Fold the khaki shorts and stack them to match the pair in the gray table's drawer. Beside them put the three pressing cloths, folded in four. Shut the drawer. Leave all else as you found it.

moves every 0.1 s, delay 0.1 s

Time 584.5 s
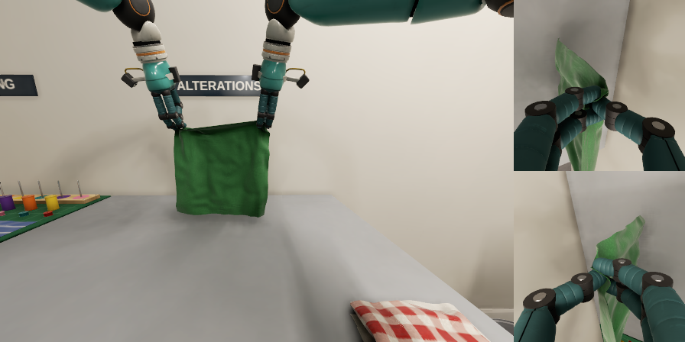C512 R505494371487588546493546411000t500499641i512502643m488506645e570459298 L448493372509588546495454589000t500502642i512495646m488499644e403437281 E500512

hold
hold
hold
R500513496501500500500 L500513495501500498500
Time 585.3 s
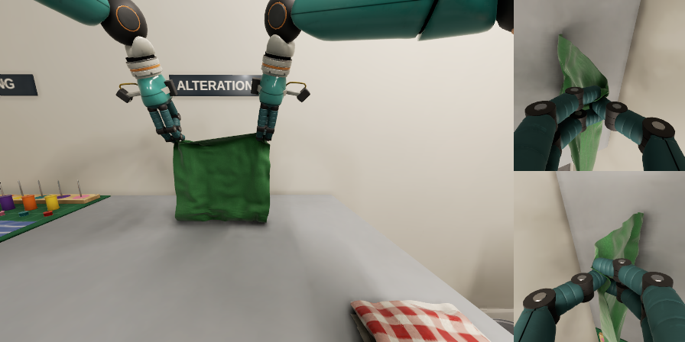C512 R505504363487587547493547412000t500499641i512502643m488506645e576465298 L448504364513587548493453588000t500502642i512495646m488499644e396440277 E500512

R500519462497499500500 L501518462497500499500e486496486
R500517461495499500500 L500517461496501500500
R500517462495499500500m500482491 L500517462495501500500
R500516464495499500500t500516490e510504497 L500516464494501500500
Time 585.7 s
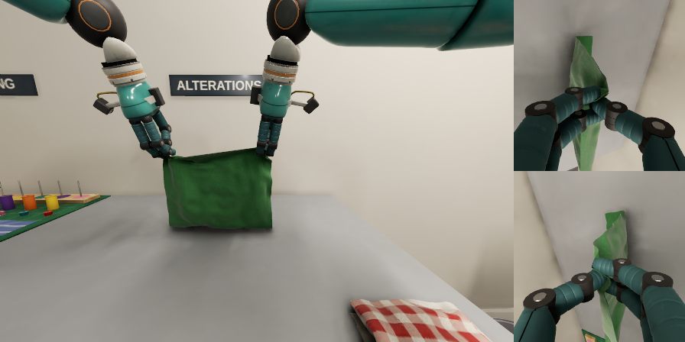C512 R505512347486589543494542410000t500499641i512502643m488506645e583469297 L448511348513589543494457590000t500502642i512495646m488499644e389439271 E500512

R500517466494499500500 L500517466494501500500
R499517468493499500500 L500517468494501500500
R500518469493499500500 L500518469494501500500
R500517470494499500500 L500517469493501500500
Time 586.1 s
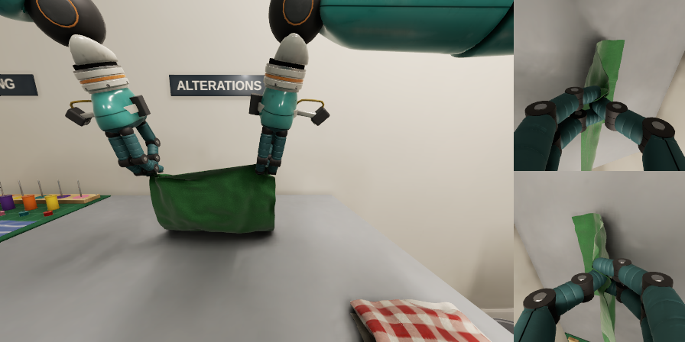C512 R505519332486593534495534406000t500499641i512502643m488506645e586472296 L448519333514593535495465594000t500502642i512495646m488499644e385440267 E500512

R500517471493499500500 L500517470493501500500e495501495
R500518472492499500500 L500518472492501500500e497500497
R500519473492499500500 L500519473491501500500
R500520474491499500500 L500520474491501500500
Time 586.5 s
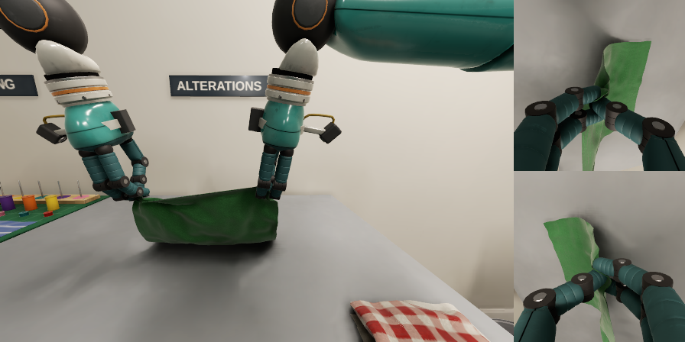C512 R505528319485596524496524403000t500499641i512502643m488506645e588476295 L448527320514596524496477597000t500502642i512495646m488499644e383442266 E500512

R499519475490498500500 L500519475491502500500
R499519475490498500500 L500518475490502500500
R500518477490499500500 L500518476490501500500
R500517479490499500500 L500517479490501500500
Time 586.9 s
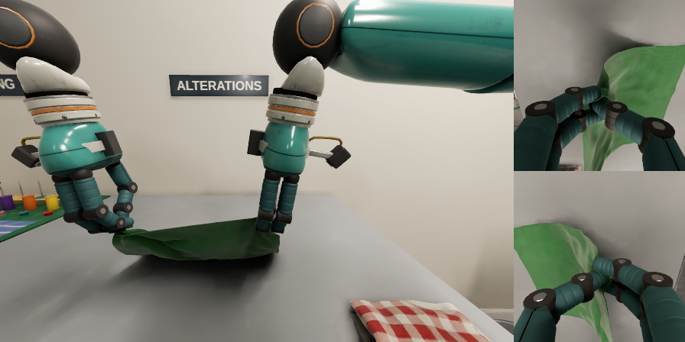C512 R505536308485598509498509400000t500499641i512502643m488506645e588482294 L448535309515598510498490600000t500502642i512495646m488499644e383444267 E500512

R500516481491498500500 L500516481490502500500
R500515483491498500500 L500514483491502500500
R500514483491498500500 L500514483491501500500
R500514484491499500500 L500514484491501500500e504504506
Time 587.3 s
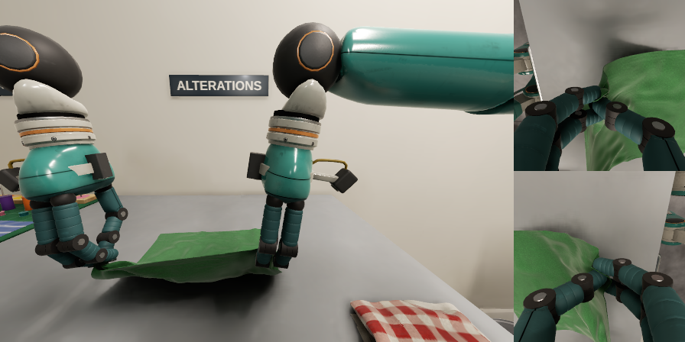C512 R505542299485599496501496400000t500499641i512502643m488505645e588487293 L448542300515599495500505600000t500502642i512495646m488499644e383447269 E500512

R500513485491499500500 L500512485491501500500
R500508491494499500500 L500507491495501500500
hold
hold
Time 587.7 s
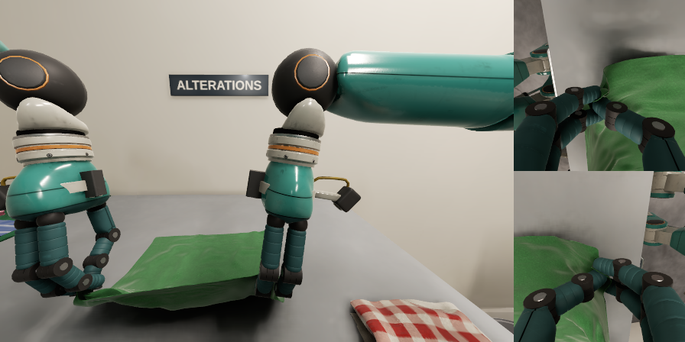C512 R505546295485598487502487401000t500499641i512502643m488505645e588490293 L448545296515598487502512599000t500502642i512495646m488499644e384448271 E500512

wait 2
E503508
E511531
E522560
E530580
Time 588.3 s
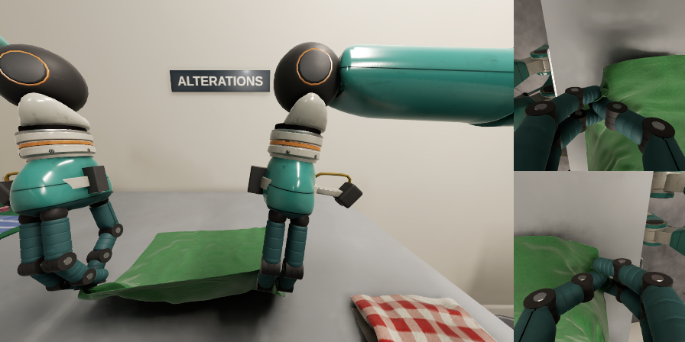C516 R507544295485598487500487401000t500499641i512502643m488505645e589488291 L450543297514598487504512599000t500502642i512495646m488499644e385447273 E501515

E530579
E521557
hold
hold
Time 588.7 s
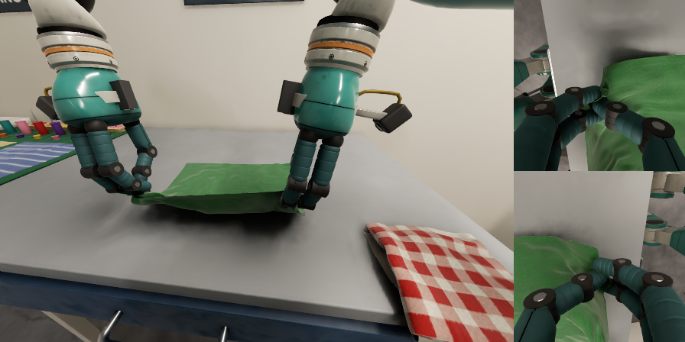C533 R514537294483598489489487402000t500499641i512502643m488505645e596481281 L458536303513598486515512598000t500502642i512495646m488499644e392440287 E508533

hold
hold
hold
hold
R502498510499500500500 L501499509499500500500
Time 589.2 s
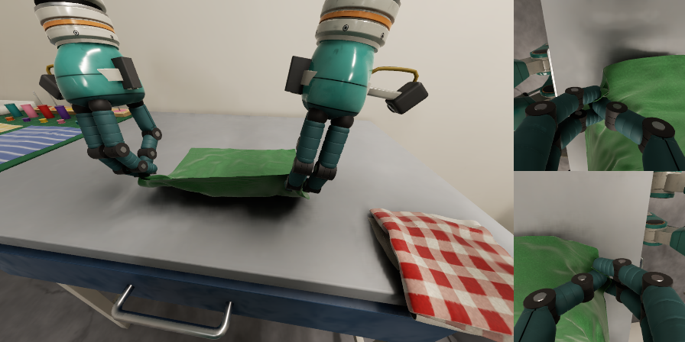C535 R515536295483598489488487402000t500499641i512502643m488505645e596481280 L459536304513598485516512598000t500502642i512495646m488499644e392439288 E509534

R503497520498499500500 L503497519498499500500
R503496525498499500500 L503496523497499500500
R503496525498499500500 L502497523
R504496525498499500500e493493505 L503497523498500501500
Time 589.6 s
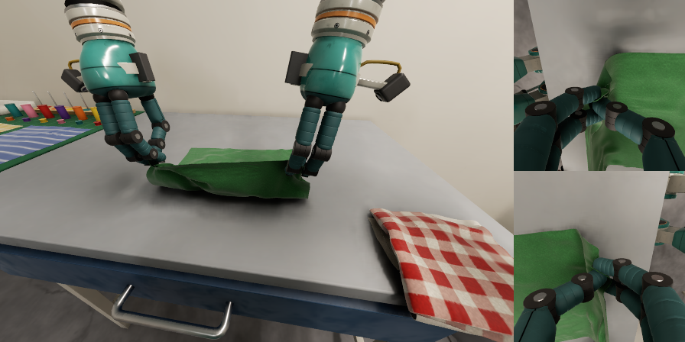C535 R516535304483598486489484402000t500499641i512502643m488505645e594479282 L460534313513598482515516598000t500502642i512495646m488499644e395440291 E509534

R504498525498498501500e492494505 L503497523498499501500
R503499525 L503498524
R503500525499499500500 L502500524499499500500
R504501526498499500500 L502502524498499500500
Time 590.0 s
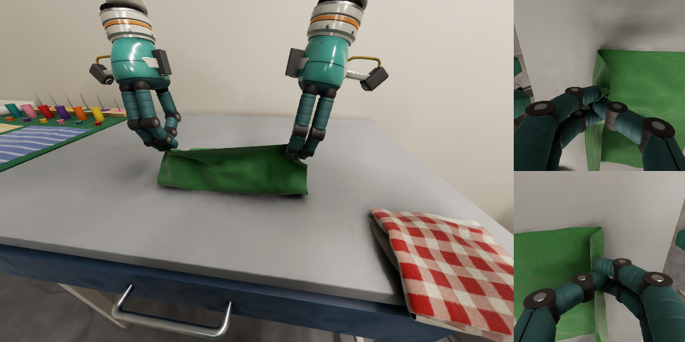C535 R518534315483597483491481402000t500499641i512502643m488505645e590478284 L461534323513597480514518597000t500502642i512495646m488499644e400443295 E509534

R503501526498499500500 L502502524
R503502526499499500500 L502502524499500501500
R503503524499499500500 L502503523499499501500
R503505522499499500500 L502505520499499500500
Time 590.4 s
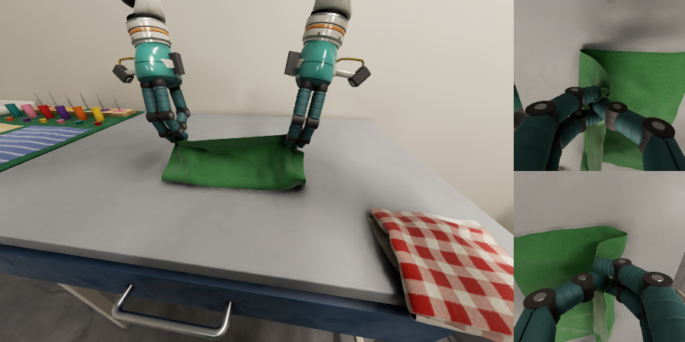C535 R519535326483596480493478403000t500499641i512502643m488505645e583478287 L462535333512597478513521597000t500502642i512495646m488499644e406446299 E509534

R503505520499499500500 L502506518499500500500e515506508
R503506518 L501507517499500501500
R503508517500499500500 L501507517
R502509516 L501509516499499500500
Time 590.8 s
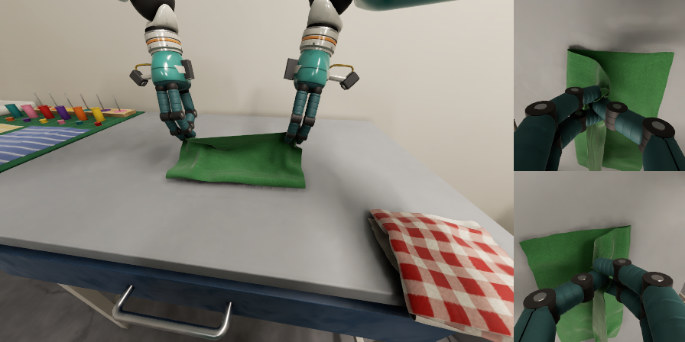C535 R520539334483596478495477403000t500499641i512502643m488505645e576478289 L463538341512596476513523597000t500502642i512495646m488499644e412450303 E509534

R502508517499499500500 L501508516
R502508517 L501508515
R502508515 L501507514499500501500
R502504509 L501504509
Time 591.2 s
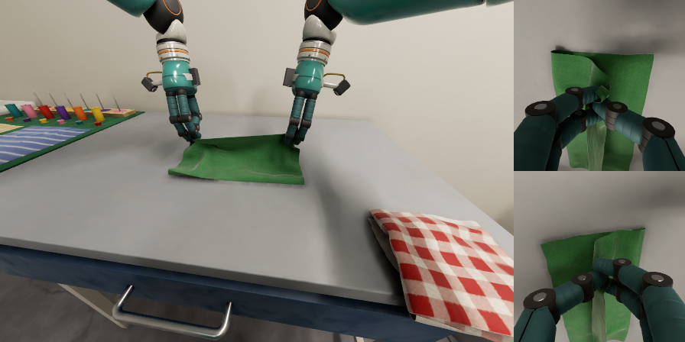C535 R521542342483596477495476403000t500499641i512502643m488506645e567479290 L464541347512596474512524596000t500502642i512495646m488499644e418455305 E509534

R501501503 L501502503500500500500
L500500500
hold
hold
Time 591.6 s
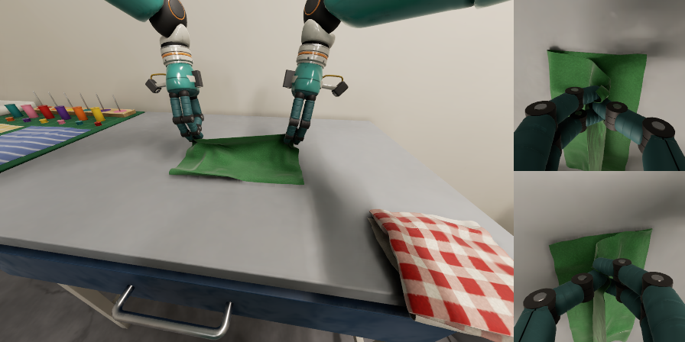C535 R521542342483596477495476403000t500499641i512502643m488506645e566478290 L464542348512596474512524596000t500502642i512495646m488499644e419456305 E509534

hold
R500505505503500500500 L500505506
R500510510506501500500 L499509511501500501500
R500512511507501500500 L499512511501500502500
R499510511507501500500 L499511511
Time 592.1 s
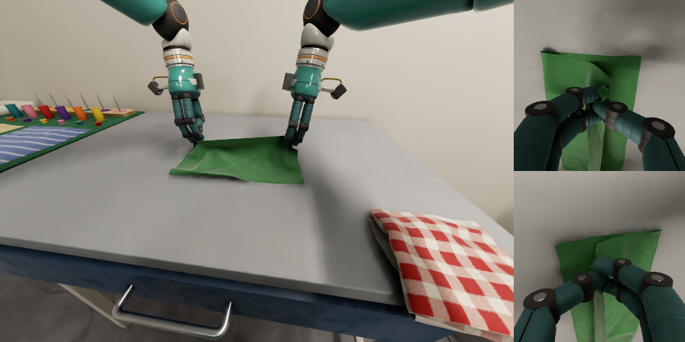C535 R521545345483597483495481402000t500499641i512502643m488506645e566480290 L464544351512596475512524596000t500502642i512495646m488499644e422459307 E509534

R500510509 L499511508
R500510506502501500500 L500510506
R499511505 L499510506
R500510505 L499510505
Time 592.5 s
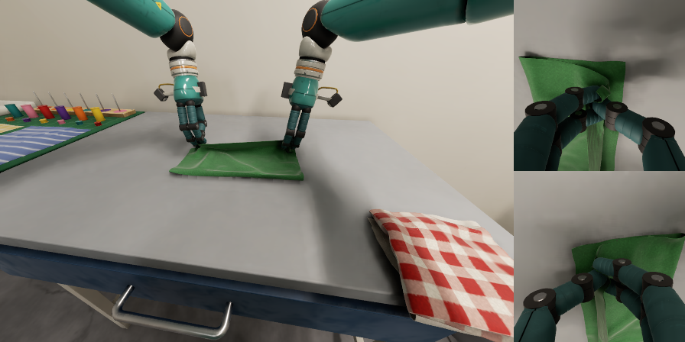C535 R520550349483598488493487401000t500499641i512502643m488506645e563482290 L464549355511596475511524596000t500502642i512495646m488499644e426464307 E509534

R500506503 L500506503
hold
hold
L499500500
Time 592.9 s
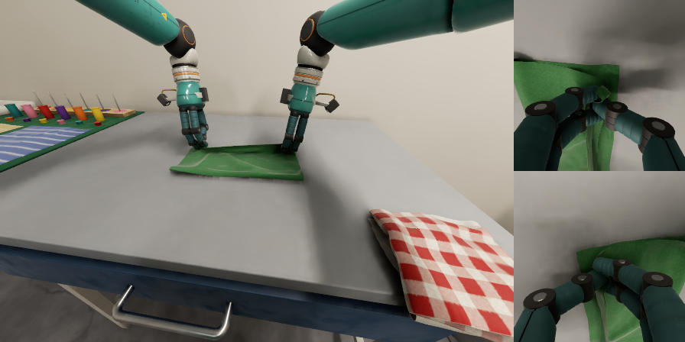C535 R520552350483598488493487401000t500499641i512502643m488506645e561482290 L464551356511596475511524597000t500502642i512495646m488499644e427466308 E509534

hold
hold
hold
L499500500
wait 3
R500500501t500514492i500490495m500484492 L499501501t500484490i500517491m500511494
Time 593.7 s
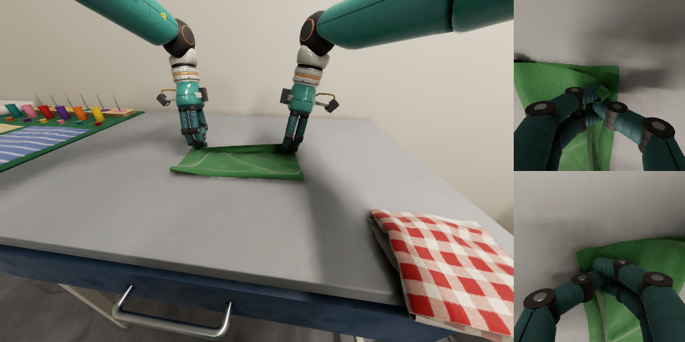C535 R520552350483598488493487401000t500499641i512502643m488506645e561482290 L464551356511596475511524597000t500502642i512495646m488499644e427466308 E509534

R501500502t500504498i500498499m500493496 L499500502500500501500t500494496i500508496m500503498
R501499504503500499500t500487503i500512502m500508500 L498499503502500502500t500512502i500492500m500487502
R501499506506500499500t500487504i500511503m500507501 L496499505504500502500t500511503i500493501m500490503
R502499508507500499500t500478505i500519503m500515501 L495499508505500503500t500519504i500485501m500482503
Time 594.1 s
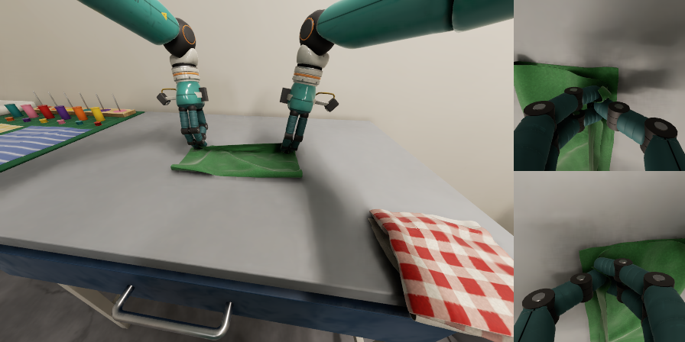C535 R521552352484598493493492401001t500491643i512509645m488510645e563482290 L462551357509597478511521597000t500509643i512491646m488492645e427465308 E509534

R502499510507499499500t500486503i500512502m500510501 L495499511506500503500i500489501m500488502
R502499511507500499500t500493501i500507501 L494498513506500503500t500507501i500493501m500492501
R502497512508500498500t500498500 L493496512506500504500t500502500i500497500
R501488510507500499500e509490502 L495488509506500503500
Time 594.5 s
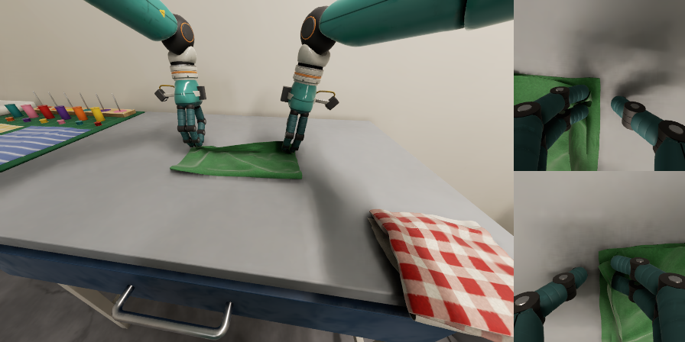C535 R522551356486599504494503400024t500479646i512520647m488520646e565482290 L460550362504599487510513599023t500521646i512481647m488481647e427463308 E509534

R501479506505501499500t500496500i500504500m500504500 L496480506504500502500t500503500i500496500m500496500
R499478502502507497500t500488500i500512500m500513500 L495477502503501498500
R496481498500513496500t500487500i500514500m500514500 L494479499503502494500
R494481496499515495500 L493480498503502492500i500499500
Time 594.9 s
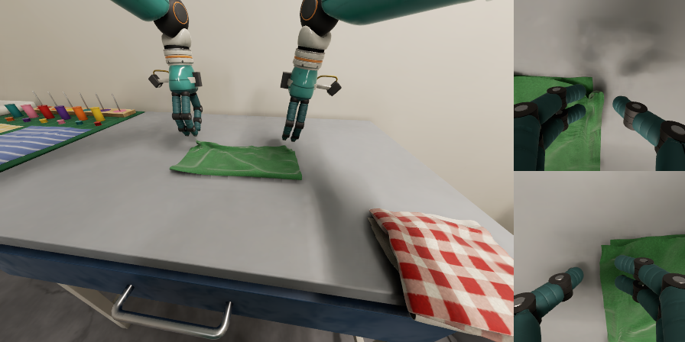C535 R521542358490599509484507402042t500470646i512529647m488529647e567476291 L457541364506600493511507599029t500523646i512477647m488477647e421456306 E509534

R495482495499516495500i500505500m500505500 L493481497503501492500
R494483495499516496500 L493482497503501492500
R494485495498516497500 L493483496502501493500
R492487494498516498500 L492486494502501494500
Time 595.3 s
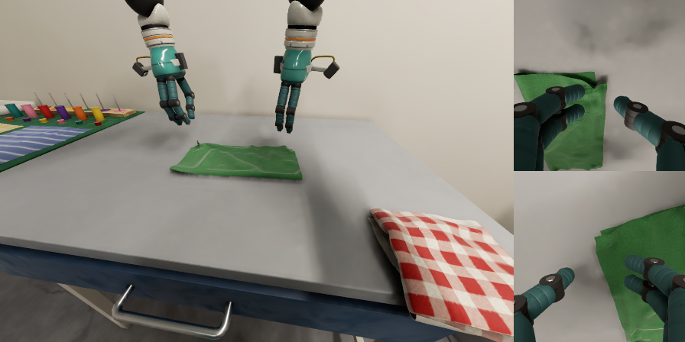C535 R519535356499600509461507408051t500465646i512533647m488534647e565471292 L454533363517598497513501599030t500524646i512477647m488477647e410451302 E509534

R490490492499517499500 L491489493502501495500
R489492492499518500500 L490491492501500496500
R489493492499518501500 L491492491501499496500e484491490
R489494491499517501500 L491493491501499497500
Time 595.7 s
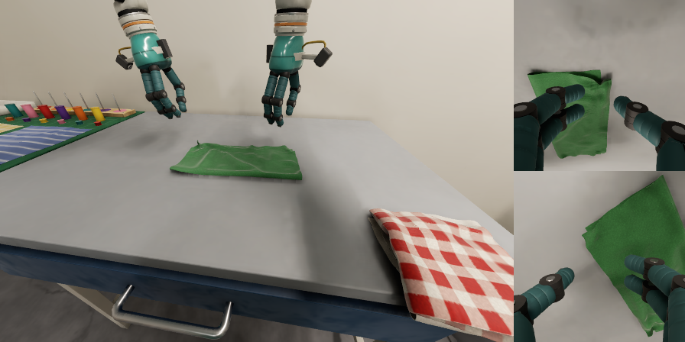C535 R515531352502600507438506422051t500465646i512533647m488534647e563469292 L451528359524597499513497599030t500524646i512477647m488477647e402448297 E509534

R489494490499517501500 L490493491501500497500
R489494491499518502500e497495500 L489493491501500497500
R489494491499518502500e497495500 L490493490501499497500
R489494491499518501500e497496501 L491493491501499497500
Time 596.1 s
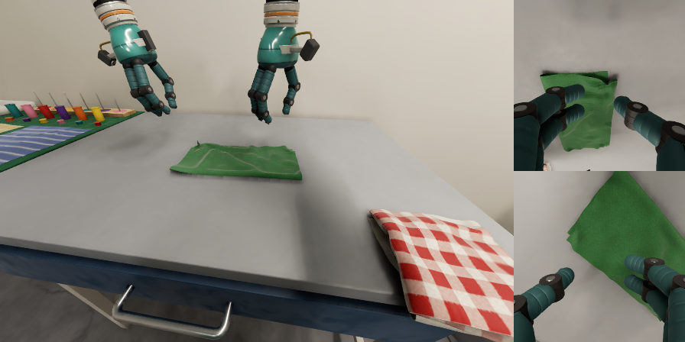C535 R510528348501600506419504441051t500465646i512533647m488534647e562468292 L446525355528596502512495599030t500524646i512477647m488477647e395445292 E509534

R488495490499518501500e496498501 L490494491501500497500
R488494491499517501500 L490493491502500497500
R489492491499517501500 L491491491502500497500
R489495490499518501500 L490494490501500497500
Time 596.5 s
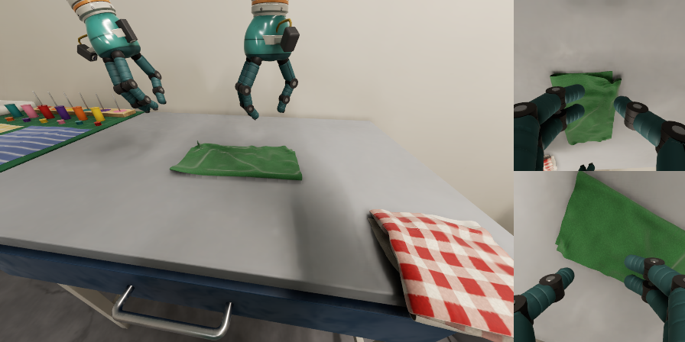C535 R505526344501600504407502464051t500465646i512533647m488534647e560467292 L442522351532595504512492599030t500524646i512477647m488477647e389444286 E509534

R490494492499517501500 L491494492501499497500
R494497495500510501500 L494496495
R498499498 L498499498500500499500
hold
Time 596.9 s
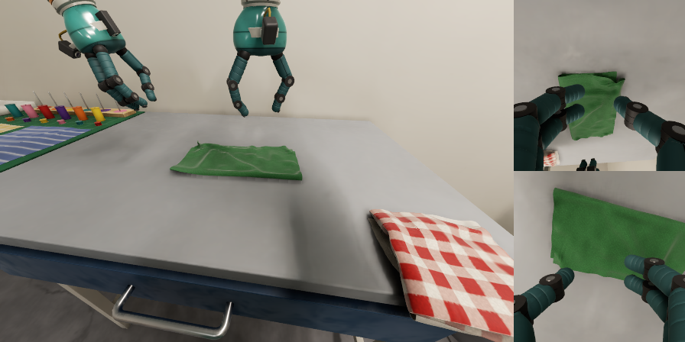C535 R502524342501600504402501480051t500465646i512533647m488534647e559467292 L440520349535593505511490599030t500524646i512477647m488477647e385443283 E509534

hold
L500500500
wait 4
E492500
E469500
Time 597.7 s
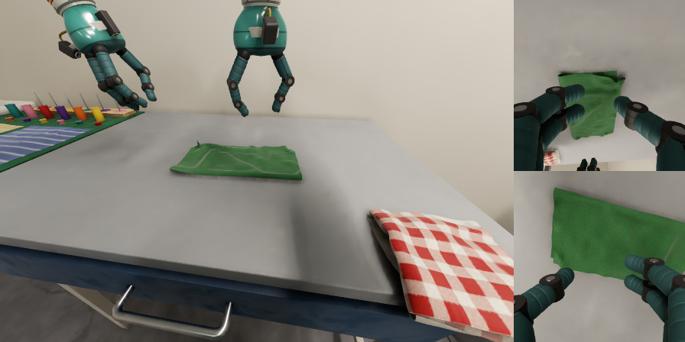C535 R502524342501600503402501479051t500465646i512533647m488534647e559467292 L439520349535593505511490599030t500524646i512477647m488477647e385443283 E508534

E442500
E425500
E431500
hold
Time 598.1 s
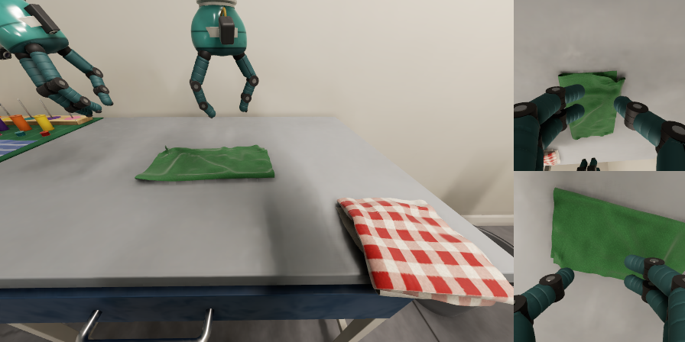C535 R475524339500600503410501457051t500465646i512533647m488534647e543467304 L413520331533593513487490599030t500524646i512477647m488477647e375443254 E495534

hold
hold
L501500500
hold
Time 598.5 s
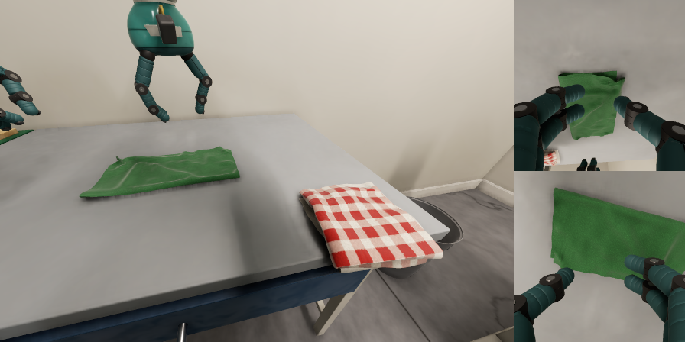C535 R463524335499600503415501447051t500465646i512533647m488534647e534467308 L402520321531593517477490597030t500524646i512477647m488477647e373443240 E489534

hold
hold
R494509499499505500500
R489518497499509500500
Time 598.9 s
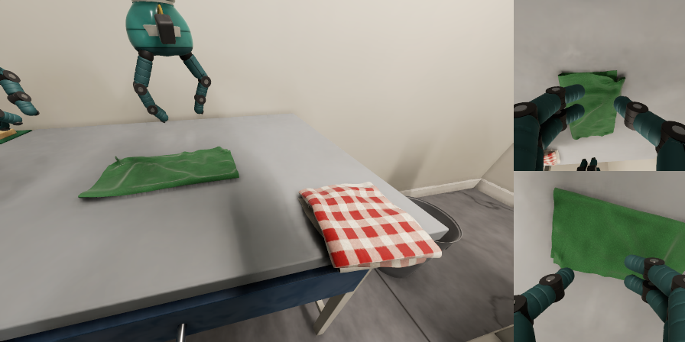C535 R462525335499600503413501450051t500465645i512533647m488534647e533467308 L402520321531593517477490597030t500524646i512477647m488477647e373443240 E489534

R487523496499510500500
R487522497499510500500
R488521497499510500500
R488521496499510500500
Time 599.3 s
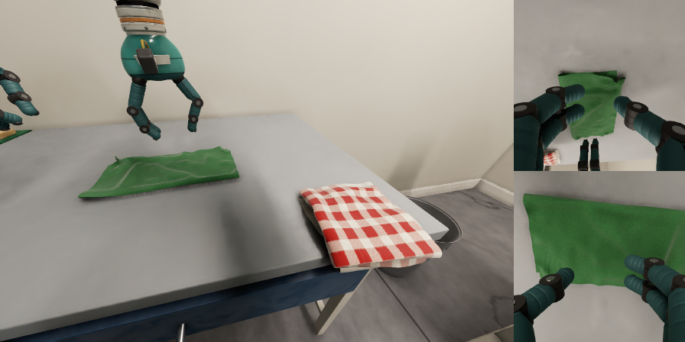C535 R457535333500600501407500464051t500465646i512533647m488534647e526473304 L402520321531593517477490597030t500524646i512477647m488477647e373443240 E489534

R488522496499509500500
R489521497500508500500
R491520498500505500500
R494519499500503500500
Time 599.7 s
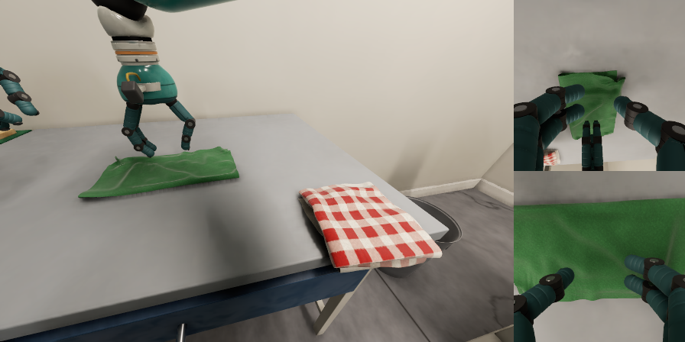C535 R452544332500600500403500475051t500465646i512533647m488534647e519477300 L402520321531593517477490597030t500524646i512477647m488477647e373443240 E489534

R496518499
R497516499
R498513500
R499511500
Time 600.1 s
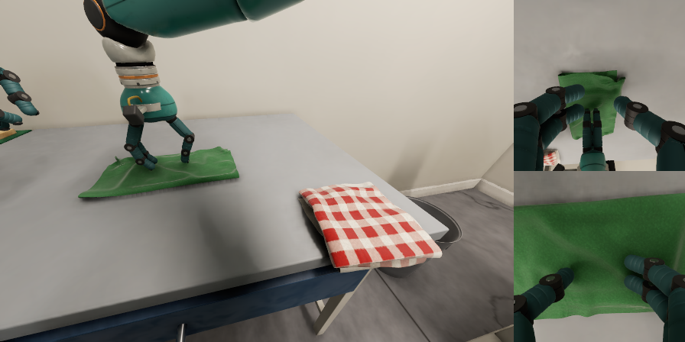C535 R451551332500600500403500476051t500465645i512533647m488534647e516481297 L402520321531593517477490597030t500524646i512477647m488477647e373443240 E489534

R500509500
R500507500
hold
Ri500501500
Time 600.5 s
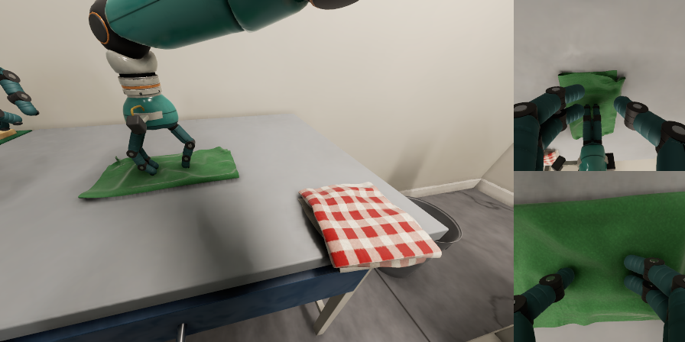C535 R451553332500600500403500476051t500465645i512533646m488533646e515482296 L402520321531593517477490597030t500524646i512477647m488477647e373443240 E489534

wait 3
Rt500505499i500497500m500497500
Rt500509498i500494499m500494499
Rt500512498i500491499m500491499
Rt500510498i500491499m500491499
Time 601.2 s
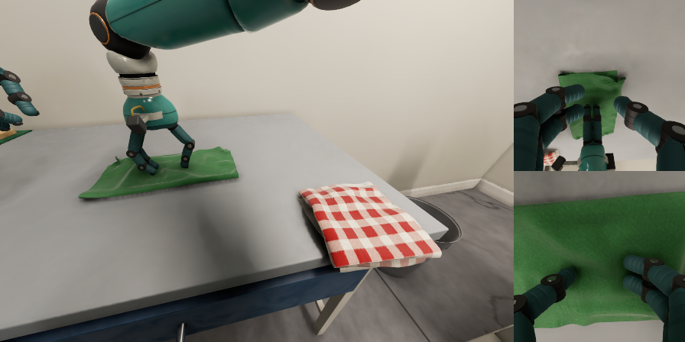C535 R450554332500600500403500476042t500471644i512530646m488530646e515482296 L402520321531593517477490597030t500524646i512477647m488477647e373443240 E489534

Rt500508499i500492500m500492500
R501502500t500506500i500493500m500493500
Rt500503500i500496500m500496500
Ri500497500m500497500
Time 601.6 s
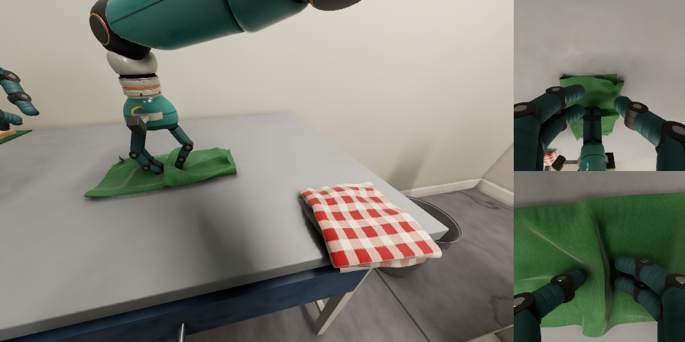C535 R451554332500600500403500476024t500480643i512521645m488521645e515482296 L402520321531593517477490597030t500524646i512477647m488477647e373443240 E489534

Rt500500501i500499501
Ri500498501
Rt500503500i500497500m500497500
Rt500505499i500495500m500496500
Rt500507498i500494499m500494499
Rt500506498i500494499m500494499
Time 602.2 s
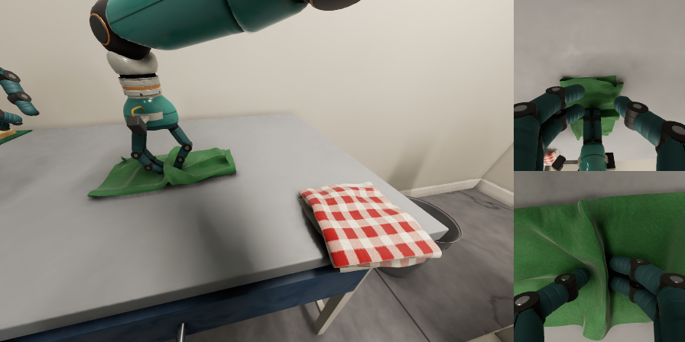C535 R451554332500600500403500476016t500484643i512517645m488517645e515482296 L402520321531593517477490597030t500524646i512477647m488477647e373443240 E489534

Rt500505498i500495499m500495499
Rt500504500i500496500m500496500
Rt500503500i500497500m500497500
Rt500503500m500497500
